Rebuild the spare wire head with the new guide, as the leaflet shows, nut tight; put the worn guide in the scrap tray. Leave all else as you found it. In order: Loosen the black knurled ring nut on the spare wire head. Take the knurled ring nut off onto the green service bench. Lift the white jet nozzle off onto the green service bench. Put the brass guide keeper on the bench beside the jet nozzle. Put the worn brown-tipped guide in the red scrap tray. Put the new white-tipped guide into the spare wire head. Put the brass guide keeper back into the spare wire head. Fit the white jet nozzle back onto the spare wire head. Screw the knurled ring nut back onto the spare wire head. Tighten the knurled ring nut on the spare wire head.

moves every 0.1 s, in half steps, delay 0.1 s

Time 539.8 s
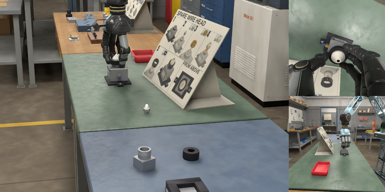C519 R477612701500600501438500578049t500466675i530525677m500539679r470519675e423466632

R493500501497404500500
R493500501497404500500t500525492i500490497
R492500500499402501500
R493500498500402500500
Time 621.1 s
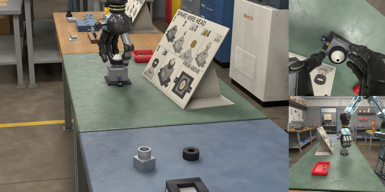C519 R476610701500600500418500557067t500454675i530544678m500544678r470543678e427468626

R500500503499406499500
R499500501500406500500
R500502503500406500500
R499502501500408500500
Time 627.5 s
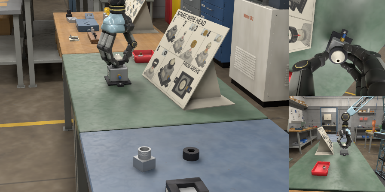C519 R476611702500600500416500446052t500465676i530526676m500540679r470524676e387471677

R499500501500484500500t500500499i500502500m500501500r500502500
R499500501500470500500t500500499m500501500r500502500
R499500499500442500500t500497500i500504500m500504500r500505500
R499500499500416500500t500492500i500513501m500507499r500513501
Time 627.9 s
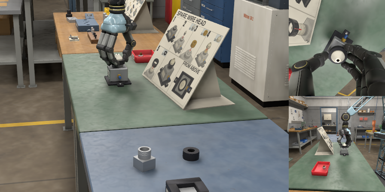C519 R476611702500600500433500426055t500463675i530529676m500542679r470526676e389470675

R497498500499406499500t500488500i500514501m500508499r500516501
R497498500500406500500t500492501m500505500r500514502
R497500500500406500500i500506501m500501500
R499500499500406500500m500498500
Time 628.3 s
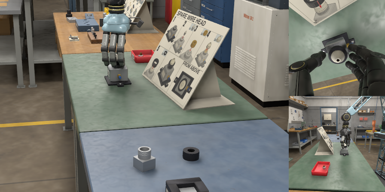C519 R475611702500600500499500400071t500454676i530542677m500548678r470542678e394466667

R496498498500406500500m500497500
R499498499500408500500m500497500r500501500
R500500497500408500500m500497500
R500500497500406500500
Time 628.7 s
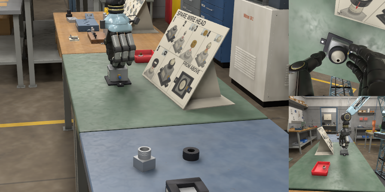C519 R475611702500600500565500424069t500454676i530543678m500545678r470543678e400464660

R499500496500406500500
R500500497500406500500
R500500497500406500500
R500498497500406500500
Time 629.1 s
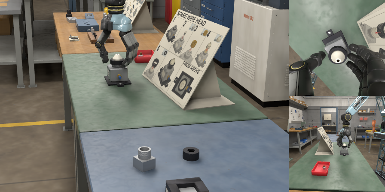C519 R475611701501600500600499496068t500454676i530543678m500544678r470543678e405463652

R500498497500406500500
R500500497500408500500
R501500499499408501500
R503500497499406501500
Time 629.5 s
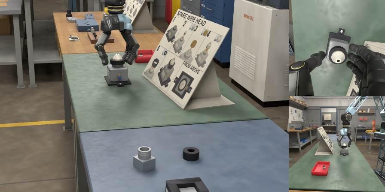C519 R475611701500600500583500555068t500454676i530543678m500544678r470543678e411463645

R503500497500406500500
R504500499500406500500
R503500500500406500500
R503500500500406500500
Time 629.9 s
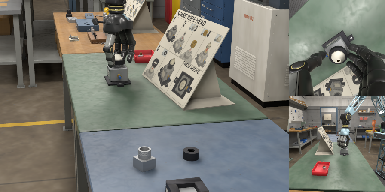C519 R476611701500600500525500597068t500454676i530543678m500544678r470543678e417464638

R503500500500408500500
R501500501500408500500e534512463
R501500501500406500500
R503500500500406500500
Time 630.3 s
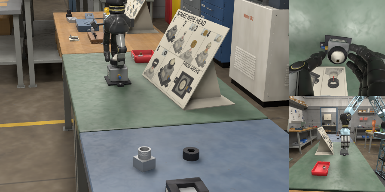C519 R476611701500600500447500585067t500454676i530543678m500544678r470543678e424466630

R501502501500406500500
R500502503500406500500
R500500503499406499500
R500500503499408499500
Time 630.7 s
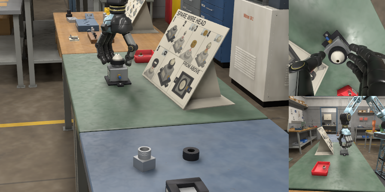C519 R476611702500600500407500537067t500454676i530543678m500544678r470543678e430470623

R499500501500408500500
R499500501500406500500
R499500501500406500500
R497502503499406501500
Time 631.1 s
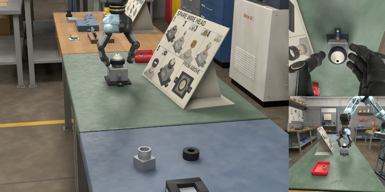C519 R476611702500600500406500466067t500454676i530543678m500544678r470543678e436474616

R499502501500416500500
R500500500500434500500
R497498500500458500500
R499500501500482500500
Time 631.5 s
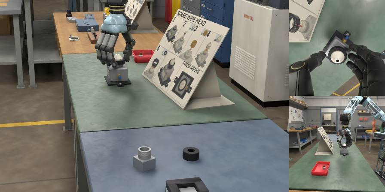C519 R476611702500600500434500425067t500454676i530543678m500544678r470543678e441478611

hold
hold
R500500500
R500500500500502500500t500504500i500497500m500496500r500497500
R500500500500506500500t500507500i500493500m500493500r500493500
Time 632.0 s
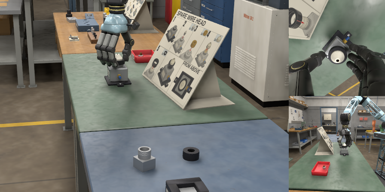C519 R476611702500600500435500424067t500454676i530543678m500544678r470543678e441479611

R500500500500508500500t500510500i500490500m500490500r500490500
R500500500500506500500t500512500i500488500m500489500r500488500
R500500500500504500500t500513500i500488500m500500499r500488500
R500500500500504500500t500502499i500501500m500498499r500501500
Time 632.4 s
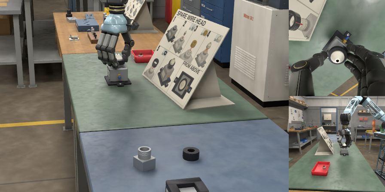C519 R476611702500600500432500426052t500463676i530533678m500538679r470533678e441478612

R500500500500510500500t500509497i500500499m500492498r500500499
R500500497500520500500t500518493i500496498m500485497r500497498
R501500499500542500500t500523492i500491497m500484497r500491497
R502500496500570500500t500525492i500489498m500481497r500489498
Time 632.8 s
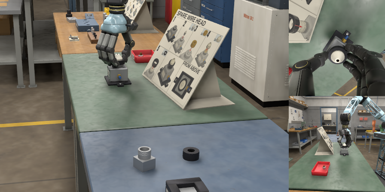C519 R476611703500600500424500435050t500465675i530529677m500539678r470529677e439477614

R500498494500588500500i500492498m500479496e475478523
R499498496500594500500
R499498496500596500500m500478495
R497498494500598500500
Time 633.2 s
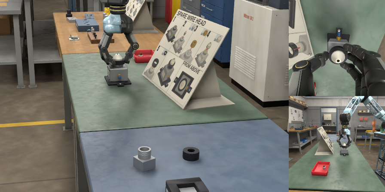C519 R477611702500600500400500495049t500467675i530526676m500539678r470522676e434472620

R497498494500598500500
R497498494500598500500
R496498496499596499500
R494498497499596499500
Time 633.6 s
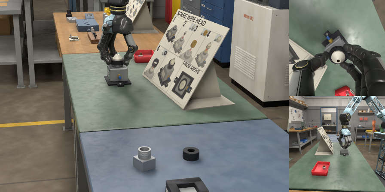C519 R477611701500600500429500571049t500467675i530526676m500539678r470522676e427468627

R494498497500598500500
R494498497500598500500
R494498500500596500500
R494498500500596500500
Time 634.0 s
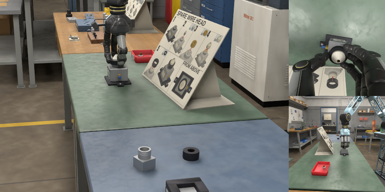C519 R476612701500600500486500599049t500467675i530526676m500539678r470522676e420465634

R496498501500596500500
R496498501500598500500
R496498501500598500500
R497498503500596500500
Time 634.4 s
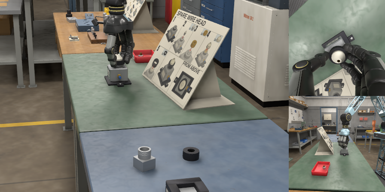C519 R475612700500600500564499577049t500467675i530526676m500539678r470522676e414463642

R497498503500596500500
R498498504501596501500
R498498504501596501500
R498498504500596500500
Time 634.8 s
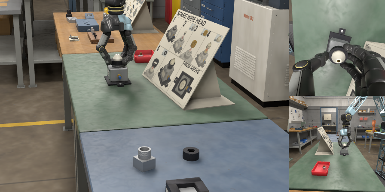C519 R475612701500600500597500523049t500467675i530526676m500539678r470522676e408463649

R501498504500596500500
R501498504500596500500
R503496503500598500500
R503498503500598500500
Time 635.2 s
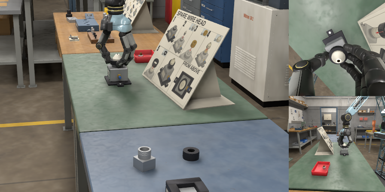C519 R474612702500600500583500444049t500467675i530526676m500539678r470522676e402464657

R503498503501596501500
R504498502503594500500r500497499
R504498502500586500500
R503498500500578500500e482508522
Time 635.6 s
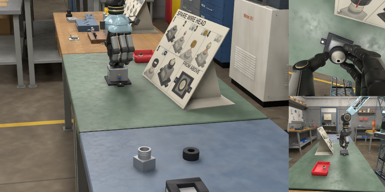C519 R475612702500600500533500406049t500467675i530526676m500539678r470522676e397466665

R504498499500568500500
R503496497501560499500
R503498497501550499500
R503498497500544500500
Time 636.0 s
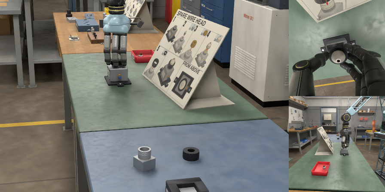C519 R475612703500600500484500401049t500467675i530526676m500539678r470521676e393467669

R503496497500542500500
R500498497500542500500
R500498497500542500500
R500498497500540500500
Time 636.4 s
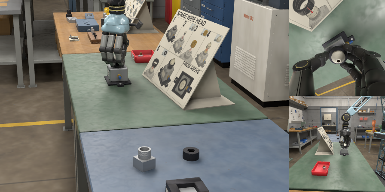C519 R476612702500600500454500411049t500467675i530525676m500539678r470523676e391469672

R499498499500530500500t500522493i500497499r500494497
R497498497500520500500
R496498498500516500500
R496498498500514500500
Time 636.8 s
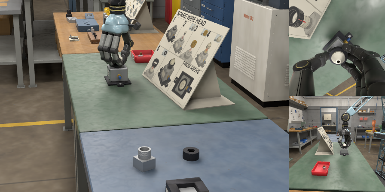C519 R476612702500600500436500423049t500467675i530523676m500539678r470525676e390470674

R500500500500498500500
hold
hold
hold
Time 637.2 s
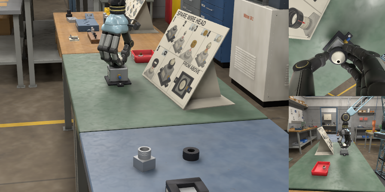C519 R476612702500600500437500422049t500467675i530524676m500539678r470524675e390470674

hold
R499498499t500517495m500482497r500494499
Rt500507499i500499500m500493499r500498500
Rt500499500i500501500m500501500r500501500
hold
R500498500i500501500m500501500r500501500
R500496500t500500499i500501500m500501500r500501500
Rt500498500i500503500m500502500r500503500
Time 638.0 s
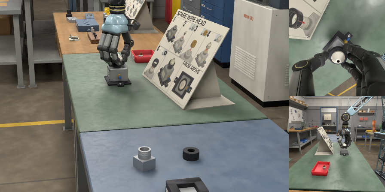C519 R476611702500600500437500423053t500465676i530526676m500541679r470526676e390470674

R500490500t500493500i500510501m500506500r500510501
R500470500t500488500i500519501m500509499r500518501
R499446499t500487500i500518501m500510499r500518501
R495428494t500487500i500516501m500511499r500516501
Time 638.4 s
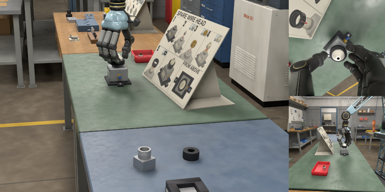C519 R476605702500600500437500423070t500456676i530541677m500549678r470541677e387467672

R489420491t500488500i500513501m500511500r500513501
R473424479t500488500i500512500m500512500r500512501
R459432467t500488500i500512500m500512500r500512500
R452444462t500488500i500512500m500512500r500512500
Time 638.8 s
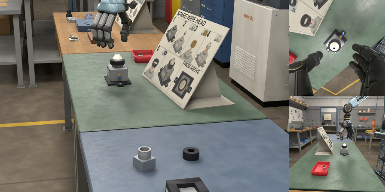C519 R471588698501600500437501423097t500443676i530555678m500562678r470556678e379457662

R456456464t500487500i500512500m500512500r500512500
R466470474t500487500i500512500m500512500r500512500
R475480482t500487500i500512500m500511500r500512500
R488490490t500490500i500509500m500508500r500509500
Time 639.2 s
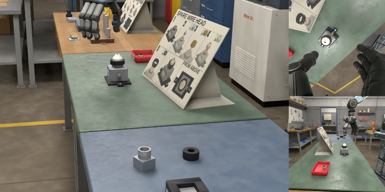C519 R463581692501600500437501423125t500429676i530570678m500577678r470570678e371450654

R497496497m500503500
hold
Rm500498500
Rm500497500
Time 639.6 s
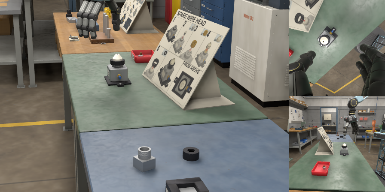C519 R462580691500600500437500423134t500423676i530575678m500580678r470575678e371450653

R500500500501500501500m500497500
R500500500m500497500
Rm500498500
hold
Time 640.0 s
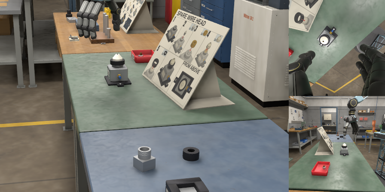C519 R462580692500600500437500423131t500422676i530575678m500576678r470575678e371450653

hold
hold
hold
hold
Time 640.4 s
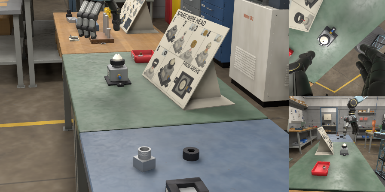C519 R462580692500600500437500423131t500422676i530575678m500576678r470575678e372450653

hold
hold
hold
hold
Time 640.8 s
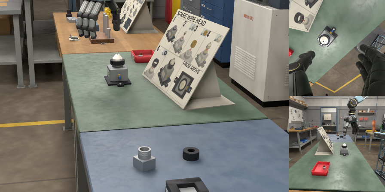C519 R462580691500600500437500423131t500422676i530575678m500576678r470575678e372450653

done
